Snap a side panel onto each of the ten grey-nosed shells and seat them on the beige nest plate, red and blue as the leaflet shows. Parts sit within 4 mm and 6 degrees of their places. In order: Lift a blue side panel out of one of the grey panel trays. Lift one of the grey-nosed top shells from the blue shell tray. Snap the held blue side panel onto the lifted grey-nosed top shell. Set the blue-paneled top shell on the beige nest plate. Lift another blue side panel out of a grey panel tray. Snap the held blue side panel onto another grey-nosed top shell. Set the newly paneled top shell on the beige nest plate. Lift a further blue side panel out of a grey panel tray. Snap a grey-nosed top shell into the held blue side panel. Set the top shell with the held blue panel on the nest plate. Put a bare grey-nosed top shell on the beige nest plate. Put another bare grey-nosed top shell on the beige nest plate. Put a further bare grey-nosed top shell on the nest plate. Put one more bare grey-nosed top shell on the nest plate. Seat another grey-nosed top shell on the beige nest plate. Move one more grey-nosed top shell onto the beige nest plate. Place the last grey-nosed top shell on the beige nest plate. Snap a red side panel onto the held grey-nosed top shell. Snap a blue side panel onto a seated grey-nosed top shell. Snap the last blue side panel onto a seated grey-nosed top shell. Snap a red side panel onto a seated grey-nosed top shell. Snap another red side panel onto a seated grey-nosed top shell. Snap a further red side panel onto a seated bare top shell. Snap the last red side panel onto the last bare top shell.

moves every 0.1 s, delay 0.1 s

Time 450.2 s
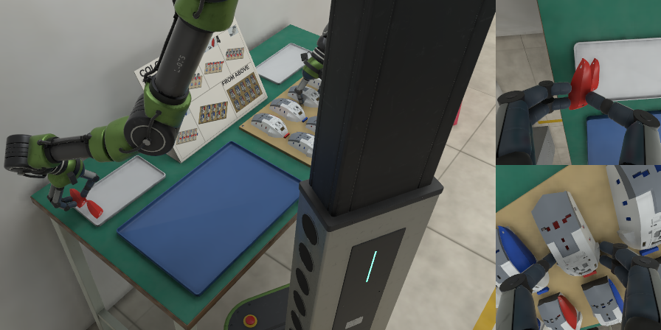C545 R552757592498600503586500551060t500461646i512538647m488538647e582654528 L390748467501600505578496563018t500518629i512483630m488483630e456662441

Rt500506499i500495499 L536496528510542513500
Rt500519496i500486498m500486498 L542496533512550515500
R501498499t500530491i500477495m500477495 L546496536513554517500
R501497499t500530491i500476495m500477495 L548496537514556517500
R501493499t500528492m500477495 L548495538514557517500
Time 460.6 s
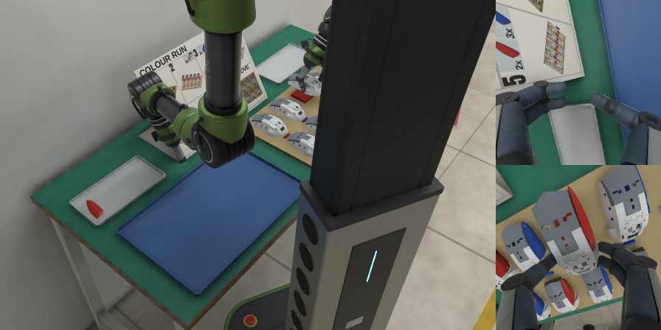C545 R552745592499600504585499553055t500463645i512536646m488535646e583658520 L442745509500593536565528429030t500524630i512477630m488477630e487668439

L440508451489439487500
L441508451489439487500
L440508451489439487500
L440508450488438488500
L439508450488438488500
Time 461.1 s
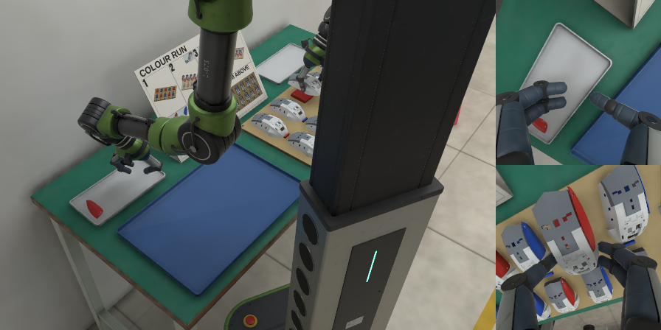C545 R552745593499600504585499553055t500463645i512536646m488535646e583658520 L419749489494598519600506499030t500524630i512477630m488477630e478667442

L442507452489441488500
L446507455490445489500
L455505462492454491500
L466504471494465493500
L479502481496477496500
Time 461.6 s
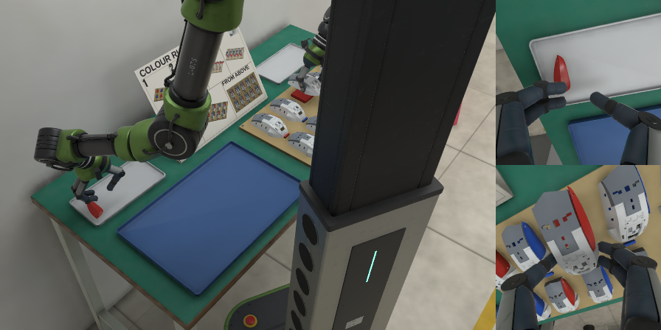C545 R552745592499600504585499553055t500463645i512536646m488535646e583658520 L399752472501600505577496564030t500524630i512477630m488477630e463664442

L489500490498487498500
hold
L499499498
hold
hold
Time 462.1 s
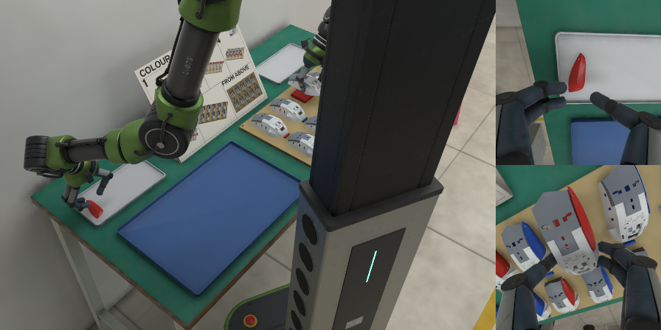C545 R552745592499600504584499553055t500463645i512536646m488535646e583658520 L396752470503600503569496572030t500524630i512477630m488477630e461663441

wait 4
R502499500 L501499500
hold
hold
L501499500
hold
hold
R501503499 L501504499t500495500i500508500m500508500
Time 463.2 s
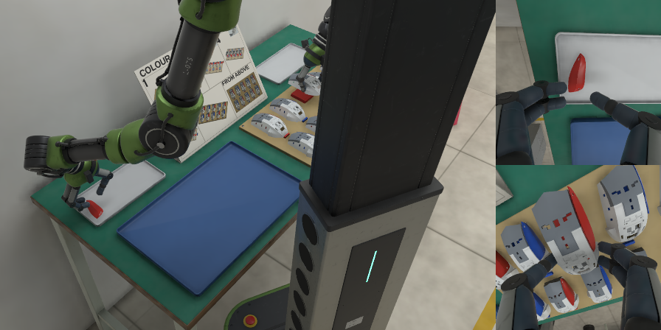C545 R552745593499600504585499553055t500463645i512536646m488535646e583658520 L396752470502600503569496572030t500524630i512477630m488477630e461663441

R501507499 L501510499i500510500m500510500
R501513499499500500500 L501518499t500495500i500505500m500505500
R501518498 L501523499t500495500i500505500m500505500
R501522499 L501524499t500495500
R502523498 L500521499t500498499i500502500m500502500
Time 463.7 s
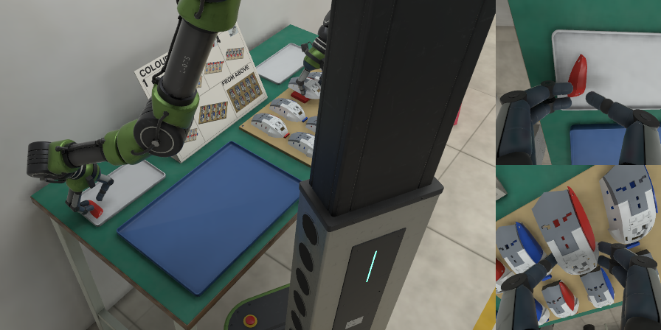C545 R552750592499600503584499553055t500463645i512536646m488535646e582657524 L396759470503600503569496572014t500517630i512486631m488486631e457662442

R502521498 L500515499500500500500t500498498i500502499m500502499
R502516498 L501510499t500499500i500501500m500501500
R501511499 L502504501t500498499i500501499m500501499
R501506500500500500500 L504502503t500498500i500501500
R500503499 L507501506m500501500
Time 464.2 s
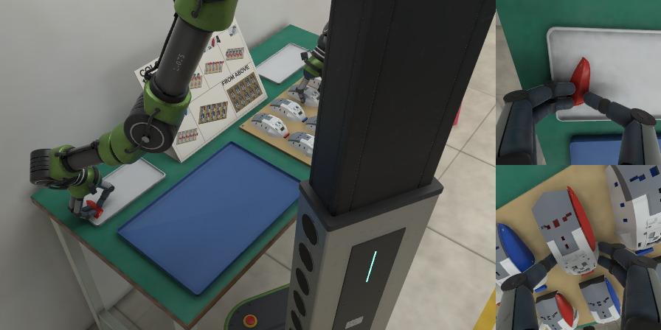C545 R552757592499600503584500554055t500463645i512536646m488535646e582654529 L396763470503600503569496572010t500514628i512487630m488487630e454661443

L509501509t500500501i500500501m500500501
L511501512
L511501513i500499501
L510501511
L508501508
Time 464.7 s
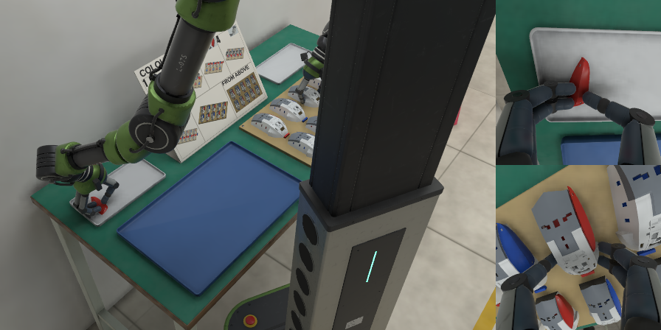C545 R552757592499600503584500554055t500463645i512536646m488535646e581653529 L399763474502600503569496572009t500514629i512488630m488488630e457662444

L506501505i500498502m500499502
hold
hold
Li500498502m500499502
Lm500498502
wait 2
R501501500500500500500t500509499i500493499m500493499 L502501500t500508500i500489501m500489501
Rt500501500i500499500m500499500 L502500500i500487501m500487501
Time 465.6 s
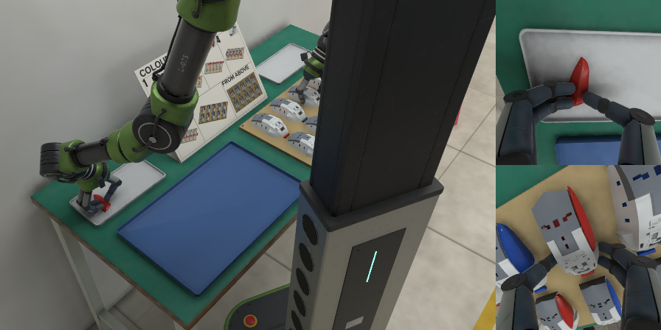C545 R552757592499600503584500554055t500463645i512536646m488535646e581653529 L400763475502600503569496572010t500514629i512487630m488487630e458662444

Rt500498500i500501500m500501500 L502498499500502499500t500507500i500487501m500487501
R501500499t500498500i500503500m500503500 L500496499500503500500
R501497499t500497500i500504500m500504500 L500495499500504500500i500501499m500501499
R501491499t500496500i500505500m500505500 L499498499500504500500i500504499m500504499
R502481499t500496500 L500501498500504500500
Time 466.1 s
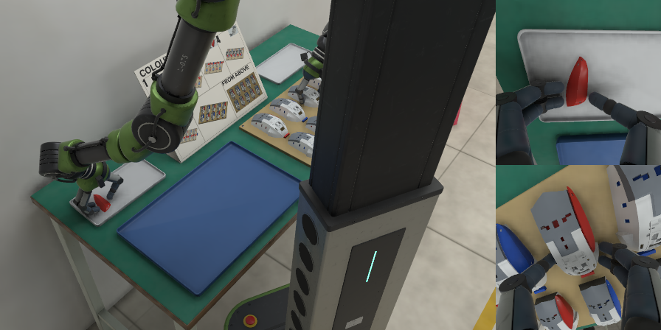C545 R552757592499600502584500554062t500459645i512539646m488538646e582654529 L400762476503600503571496570031t500522630i512475631m488475631e458662444

R504471499t500498500i500502500 L500504498i500503500
R512465497 L501506498500502500500
R524464496 L500505499i500501500m500501500
R542471494500501500500
R558481494
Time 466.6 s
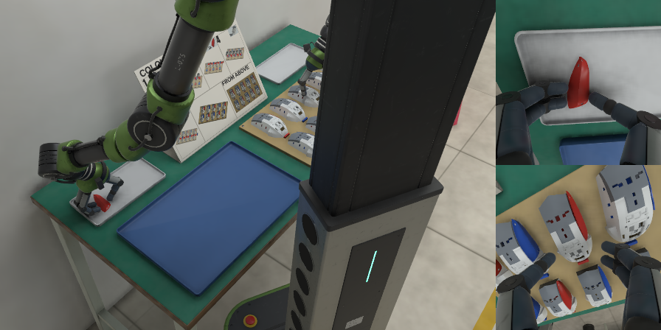C545 R556746592499600503584500554067t500457645i512542646m488541646e585659519 L400763475503600503573496568027t500523629i512479630m488478630e455661445

R571491493500502500500
R578497492
R576500492500502500500
R569501492
R554501493
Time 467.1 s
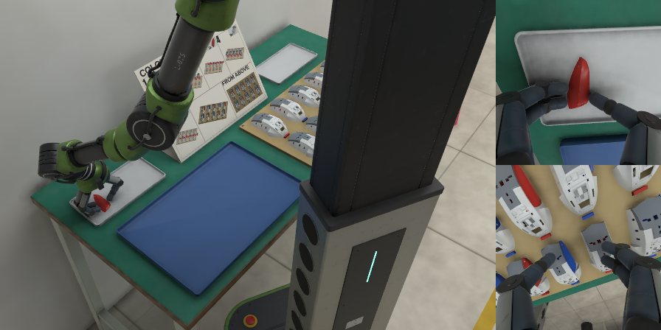C545 R583742590498600503586500552067t500457645i512542646m488541646e594661515 L400763475503600503573496568027t500523629i512479630m488478630e455661445

R539501495499501499500 Li500499501
R522500497
R511500498
hold
hold
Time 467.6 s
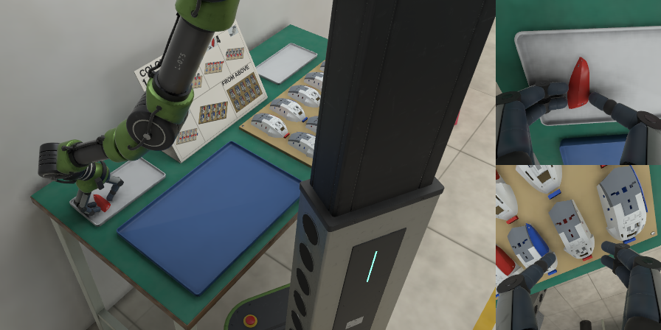C545 R596743589498600502586500551067t500457645i512542646m488541646e597660516 L400763475503600502573496568027t500522629i512479630m488479630e455661445

Lm500500501
R500499499
Lt500500501
hold
hold
Lt500501501i500499501
hold
R499499499
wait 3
R500503499 Lt500496500i500504500m500504500
R500507499 Lt500495500i500505500m500505500
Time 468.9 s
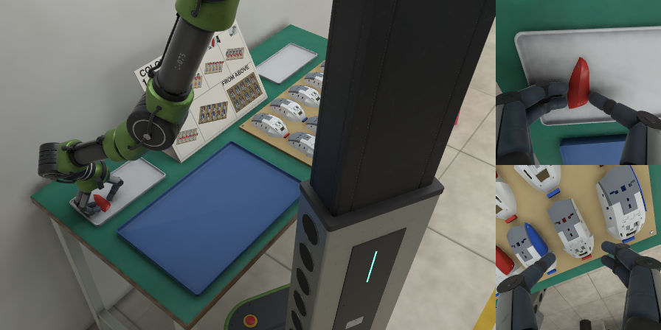C545 R596743589499600502586500551067t500457645i512542646m488541646e597661516 L400763475503600503573496568026t500522630i512479631m488479631e455661445

R500513499501500500500 Lt500495500i500505500m500505500
R500519499 Lt500495500i500505500m500505500
R500525498 Lt500499500i500501500m500501500
R499527498 Lt500498499i500501499m500501499
R499525498 L501498499t500498498
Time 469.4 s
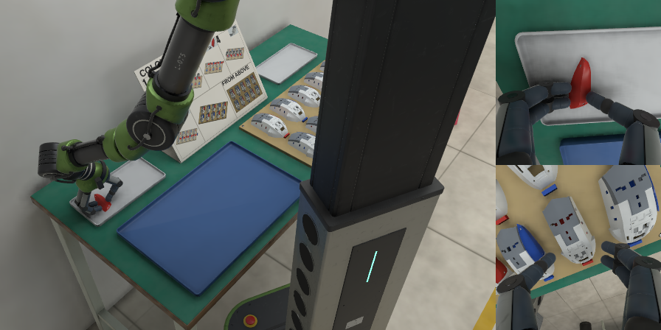C545 R596751589498600503586500551067t500457645i512542646m488541646e598659518 L400763475503600503573496568019t500519630i512482631m488482631e455661445

R499520499 L501494498
R500514499 L498489496
R501509499 L493485492
R501505499 L487487485
L482492479
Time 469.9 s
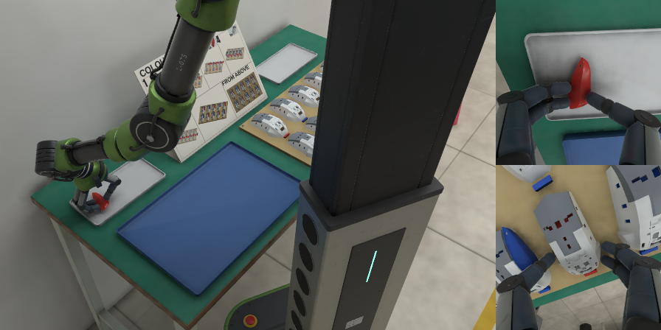C545 R596757589499600503586500551067t500457645i512542646m488541646e598658522 L398760473503600503573496568020t500519629i512482631m488482631e457662444

L478497476
L477500475
L481503479
L486506484
L492508490
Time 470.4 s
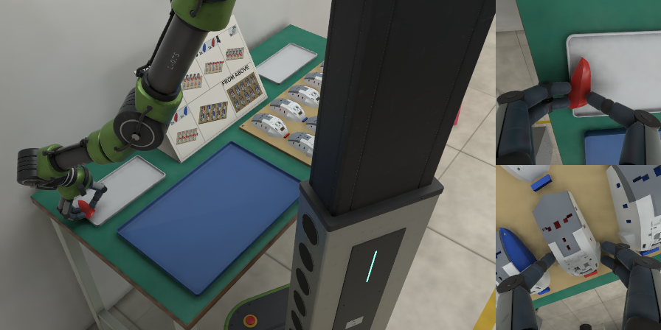C545 R595757589499600503586500551067t500457645i512542646m488541646e598657522 L390760465503600503573496568020t500519629i512482631m488482631e447658442

L497508495
L499506498
hold
L501499499
L501494499
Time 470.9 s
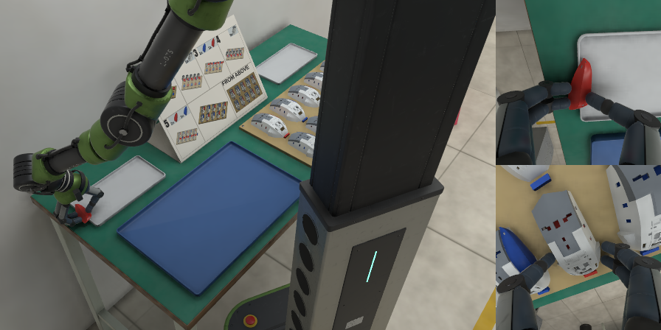C545 R596757589499600503586500551067t500457645i512542646m488541646e598657522 L389762464503600503573496568018t500518628i512482630m488483630e443656442

L501485499
L501475500
L501468500
L502466499
L502470499
